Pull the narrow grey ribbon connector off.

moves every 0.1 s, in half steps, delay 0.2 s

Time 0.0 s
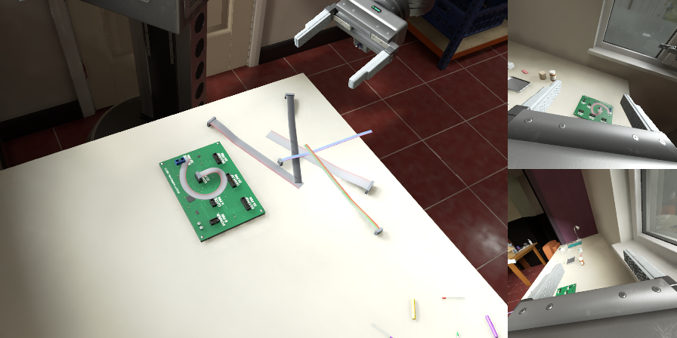C553 R410601389544507411410506456110e314596451 L538613387428529437434500575110e590628486

hold
L489508498503502497500
L470522495506502490489
L446542489513504482500
L425558485517506475477
L417568482520508472500
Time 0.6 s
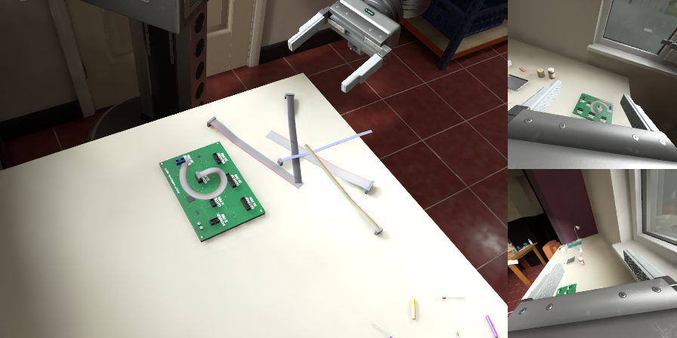C553 R410601389544507411410506456110e314596451 L534616386429534438435501576106e590627484

L415572484520510472489
L420574485520508472500e498472397
L423576485520508472489
L424580486521508470500
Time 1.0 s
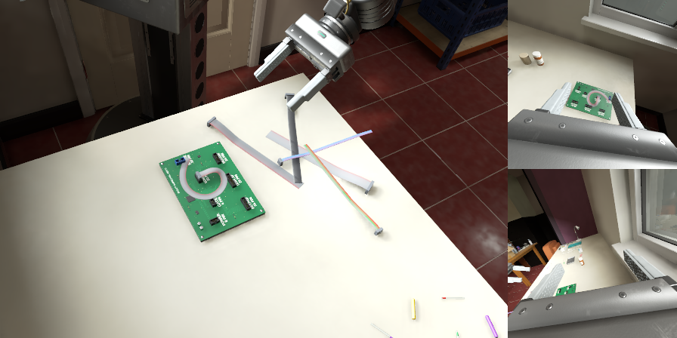C553 R410601388544507411410506456110e314596451 L518629383434554448440502580076e591619471

L427584486521508470488
L431586487521508470500
L438588488521508470489
L446592489520508472500
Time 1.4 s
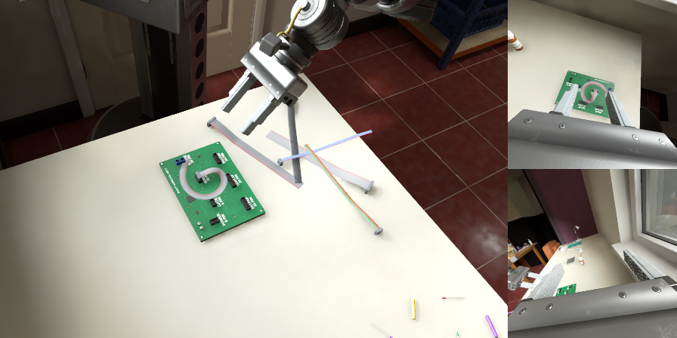C553 R410601388544507411410506456110e314596451 L503646380444573461445502583052e588615447

L453598490520508472500
L466590494518508473500
L477576496514506478500e452514428
L489552498508504485500e469506459
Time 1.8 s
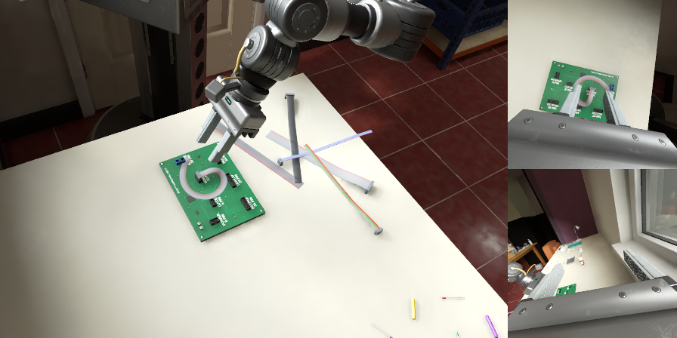C553 R410601388544507411410506456110e314596451 L492665378458587475450501587041e577617420

L496530499505502491500e482500478
L499512501e491498492
Le497496500
hold
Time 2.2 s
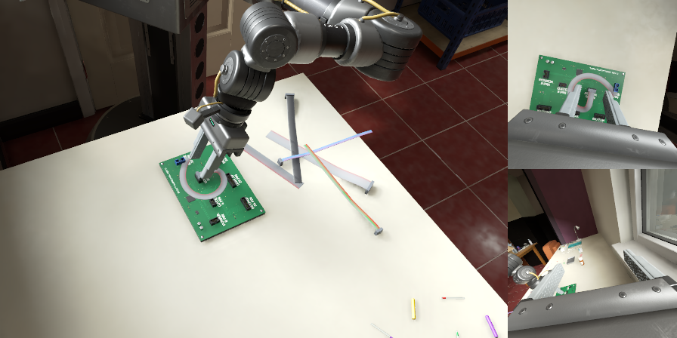C553 R410601388544507411410506456110e314596451 L490674377466592482452500588041e569619410

hold
hold
L499510501500498500491
L499522501
L499530501500498500500
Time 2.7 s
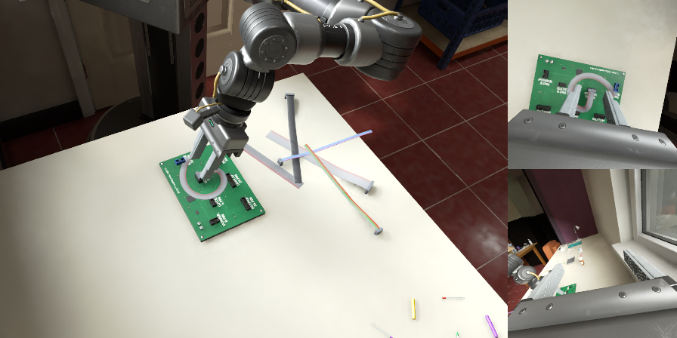C553 R410601388544507411410506456110e314596451 L490675377466592482452500588041e569619410

L499528501500498500500
L499520501
L499514501500498500500
hold
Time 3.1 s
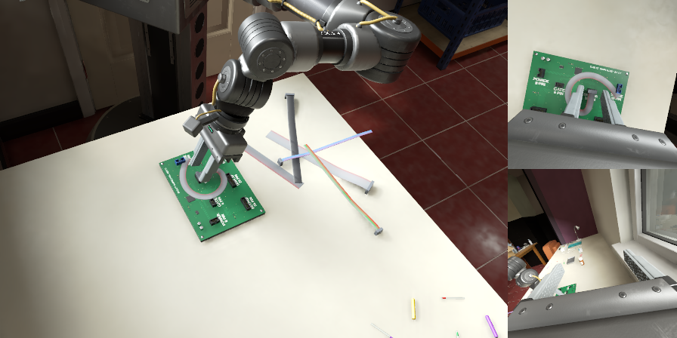C553 R410601388544507411410506456110e314596451 L490680377466592481451500587032e569620410

L500504500
hold
L500500500500500500468
hold
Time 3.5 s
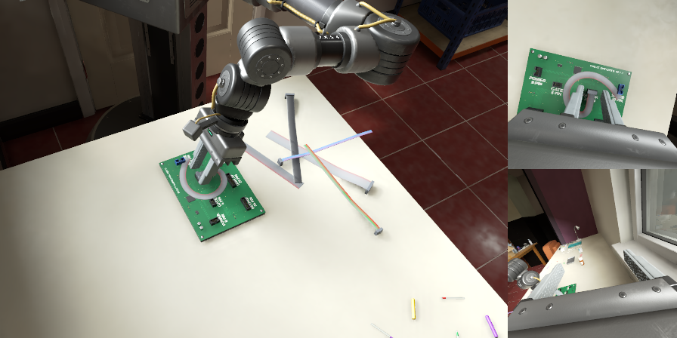C553 R410601388544507411410506456110e314596451 L489682377467592481450500587032e569621410

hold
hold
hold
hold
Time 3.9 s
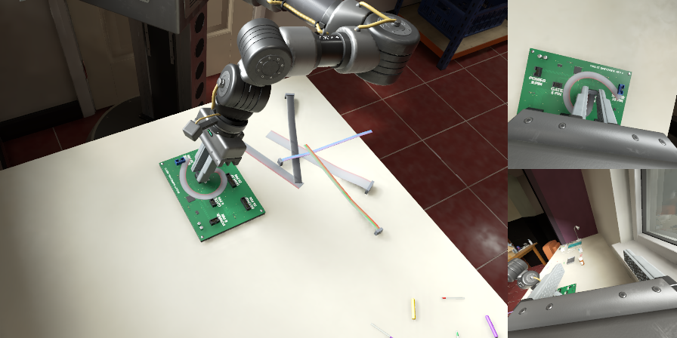C553 R410601388544507411410506456110e314596451 L489682377467592481450500587017e569621410

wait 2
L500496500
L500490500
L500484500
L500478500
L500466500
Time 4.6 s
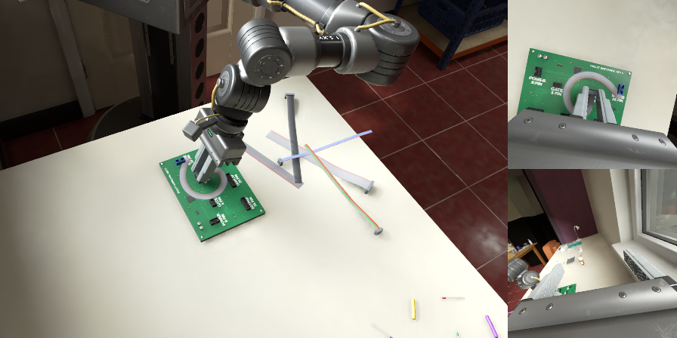C553 R410601388544507411410506456110e314596451 L489681377467593482450499587016e569621410

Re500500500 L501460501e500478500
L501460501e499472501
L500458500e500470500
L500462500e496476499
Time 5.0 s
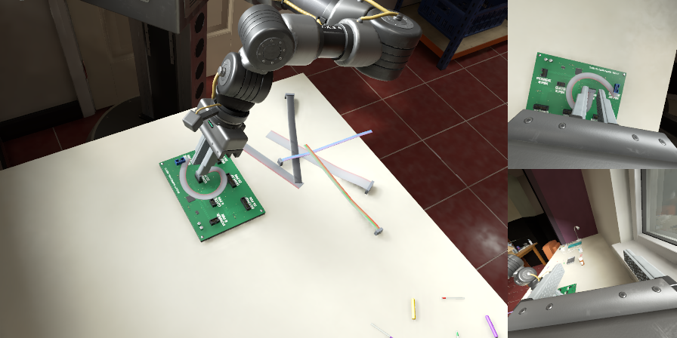C553 R410601389544507411410506456110e314596451 L490675377467592481450500587017e569619409

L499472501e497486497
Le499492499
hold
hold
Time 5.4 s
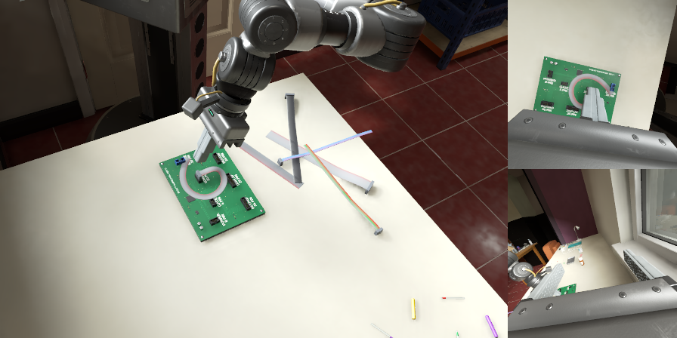C553 R410601389544507411410506456110e314596451 L490668377467592481450500587000e569614409

hold
L500508500501500499532
L499520499
L499536499502500494500e495500490
L500544500504500493500e489500488
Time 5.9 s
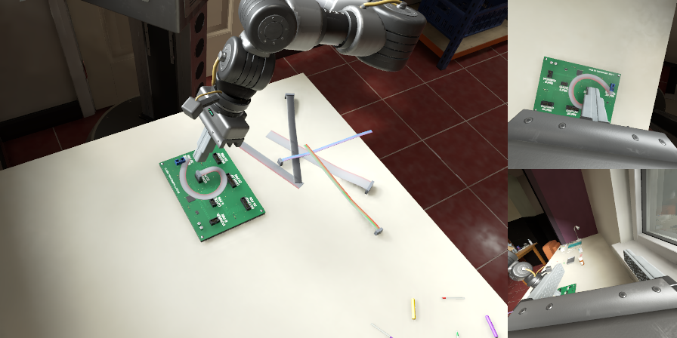C553 R410601389544507411410506456110e314596451 L490669377467592481450500587000e569614409

L500544500504500493500
L500540500502500494500
L501532501501500496500
L501524501501500496500
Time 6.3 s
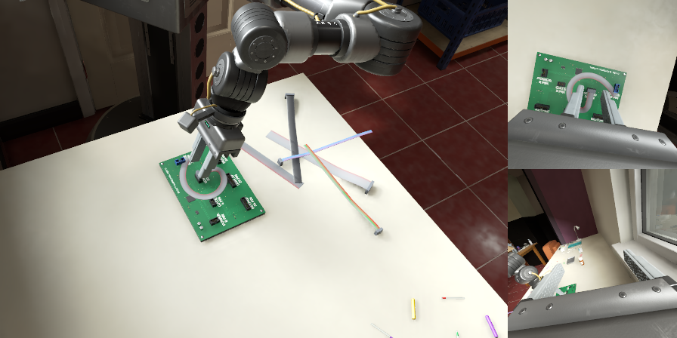C553 R410601388544507411410506456110e314596451 L489677377471594484450500587032e567614407

L500514500
L500506500
hold
hold
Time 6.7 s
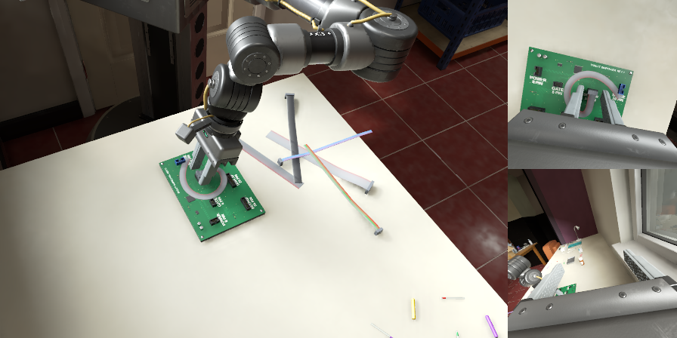C553 R410601388544507411410506456110e314596451 L490682377473595485450500587032e565616405

L500500500500500500468
hold
hold
hold
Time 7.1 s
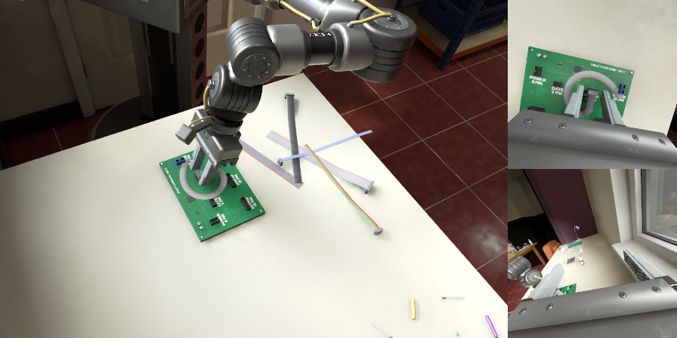C553 R410601388544507411410506456110e314596451 L490682377473595484450500587032e565616405

hold
L500500500
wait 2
L500498500
L500496500
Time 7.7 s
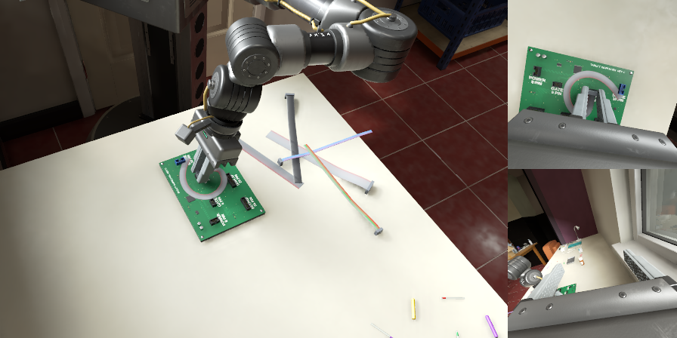C553 R410601388544507411410506456110e314596451 L490682377473595485450500587017e565616405

L500494500
L500492500
L500492500
L500496500
L500498500
hold
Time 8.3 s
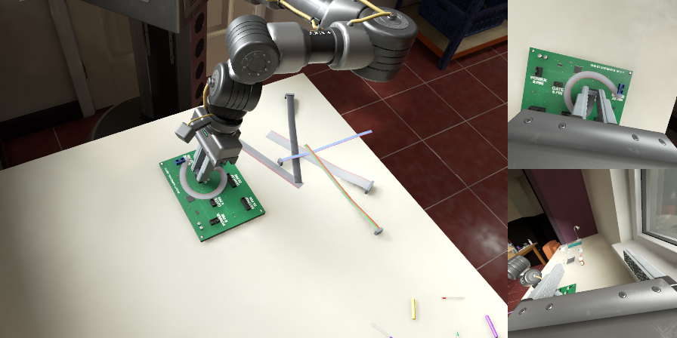C553 R410601389544507411410506456110e314596451 L489681377473595484450500587017e565616405

hold
L500494500e501488501
L500486500e501484501
L500474500e499478501
L500468503e500474503
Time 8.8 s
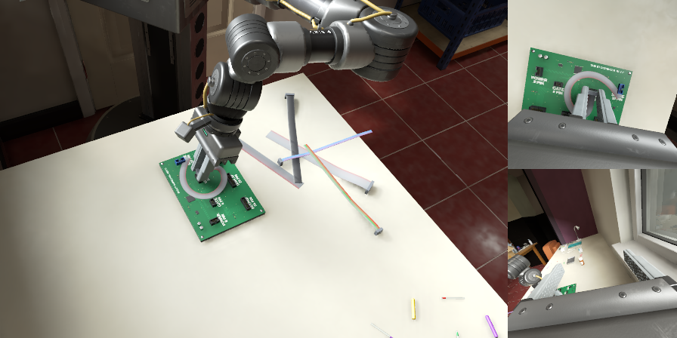C553 R410601388544507411410506456110e314596451 L490680377473595485450500587017e565615405

L500460500e502466504
L500456500e499464504
L500462500e497472503
L500474500e499482501
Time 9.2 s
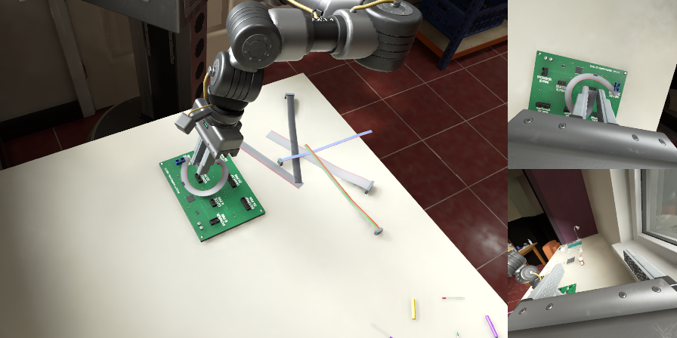C553 R410601388544507411410506456110e314596451 L490674377473595484450500587017e565610406

L500486500
hold
hold
hold
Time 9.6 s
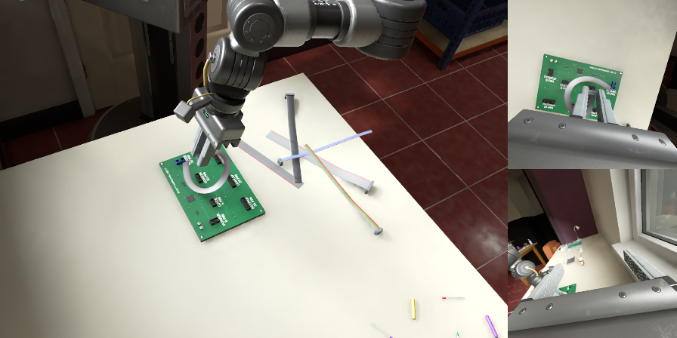C553 R410601388544507411410506456110e314596451 L490668377473595485450500587017e565605406

L481492486e485482487
L461484468e463460472
L442480448e444450458
L430484438e429456450
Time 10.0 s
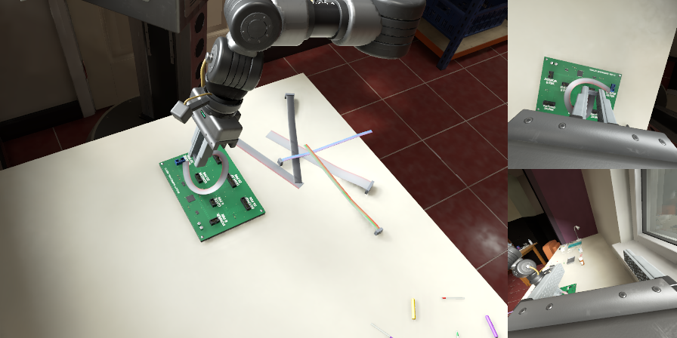C553 R411601389544507411410506456110e314596451 L487668375473595485450500587017e564604406

L422494431
L424508432
L434538442
L449564455
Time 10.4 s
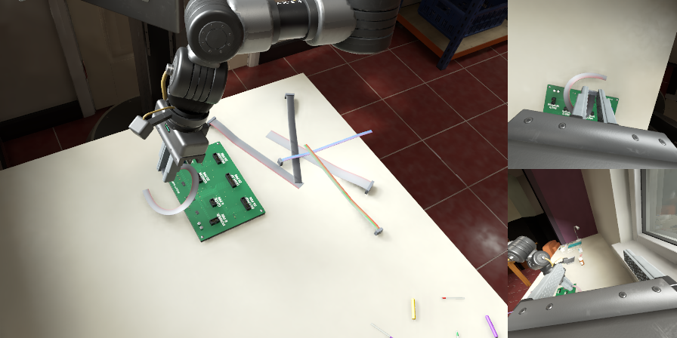C553 R410601388544507411410506456110e314596451 L473665363474595485451500587017e550596396

L470576473
L489570488
L499554499
L501538501
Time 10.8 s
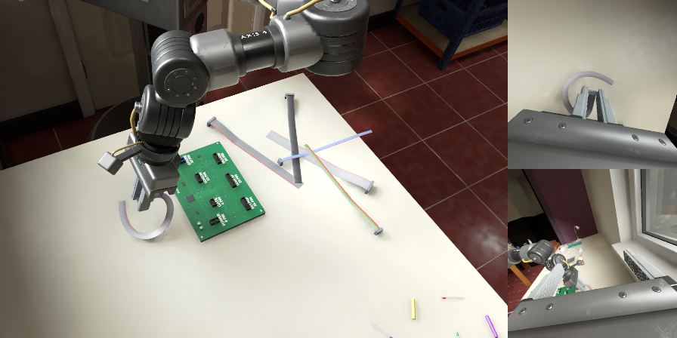C553 R410601388544507411410506456110e314596451 L464677355474595485450500587017e539599388

L499522501
L500512500
hold
L501502501
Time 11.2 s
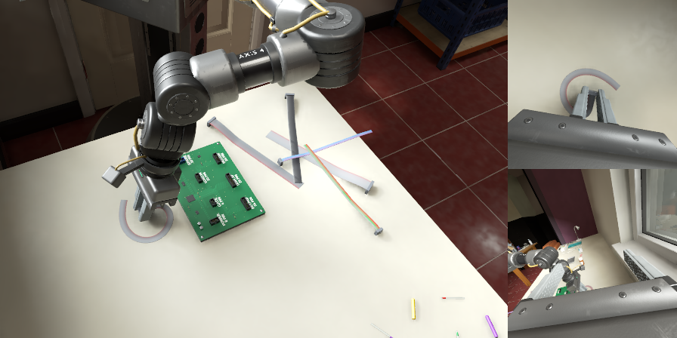C553 R410601388544507411410506456110e314596451 L464684355473595485450500587017e538604387

hold
hold
hold
L500500500500500500519
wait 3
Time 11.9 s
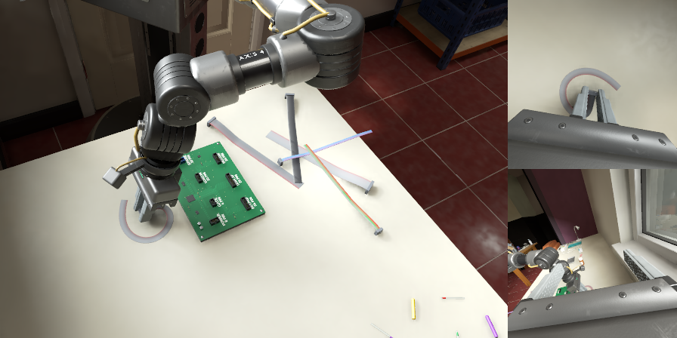C553 R410601388544507411410506456110e314596451 L464685355473595485450500587017e539605387

hold
hold
L500488500500500500514
L501466501
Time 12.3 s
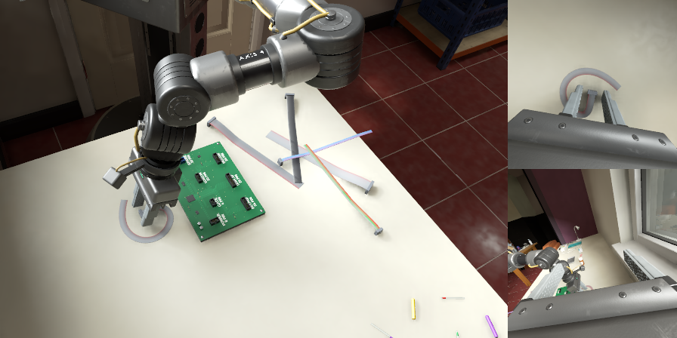C553 R410601388544507411410506456110e314596451 L464685355473595485450500587036e539605387

L506436505500500500511
L512406508
L518400510
L519412512
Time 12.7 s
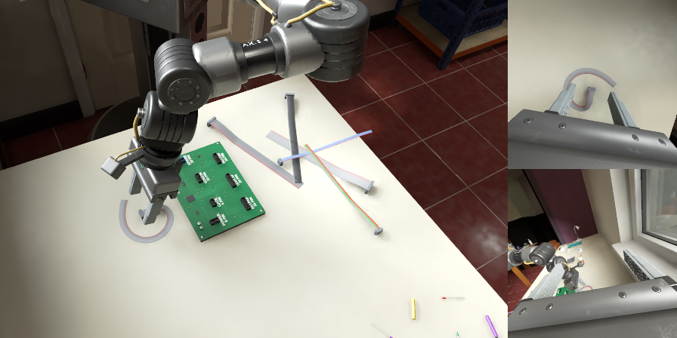C553 R410601388544507411410506456110e314596451 L465676356473595485450500587060e539602388

L515442508e511462518
L507472504
L501492501
hold
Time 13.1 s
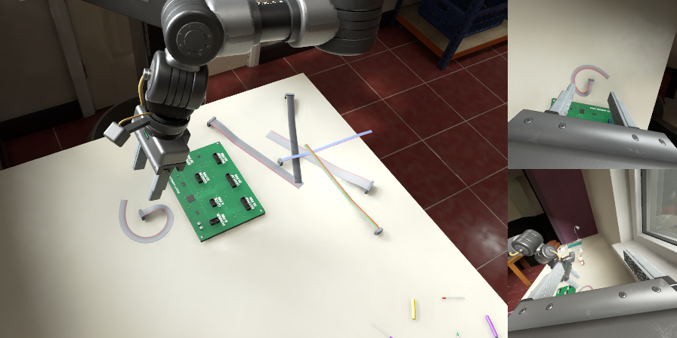C553 R410601389544507411410506456110e314596451 L468661357473595484450500587060e543594392

hold
hold
hold
hold
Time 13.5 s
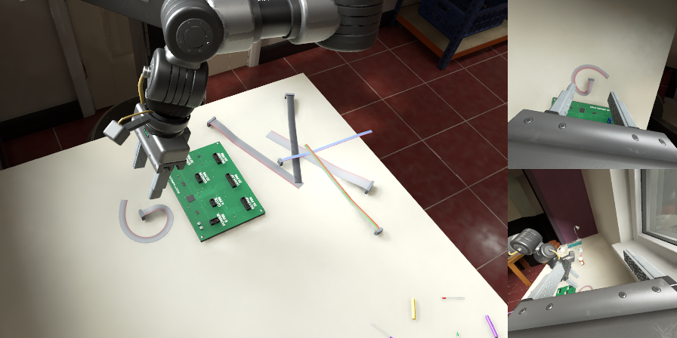C553 R410601388544507411410506456110e314596451 L468660357473595485450500587060e543592392

hold
hold
hold
hold
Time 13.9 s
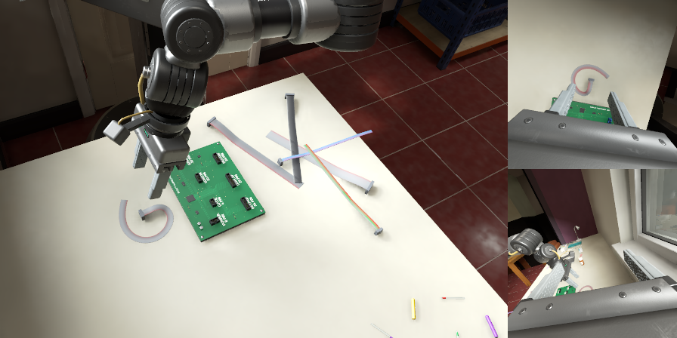C553 R410601388544507411410506456110e314596451 L468660357473595485450500587060e543592392

hold
hold
hold
hold
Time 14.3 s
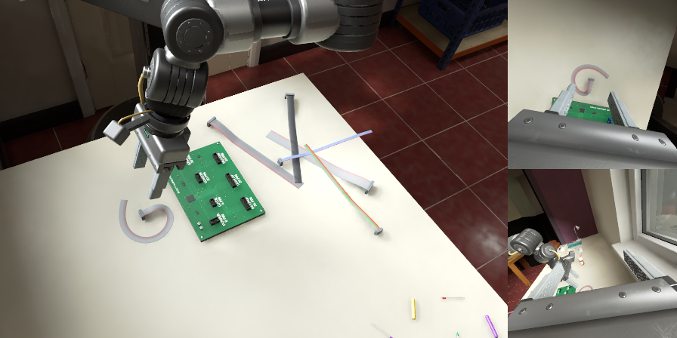C553 R410601388544507411410506456110e314596451 L468660357473595485450500587060e543592392

done
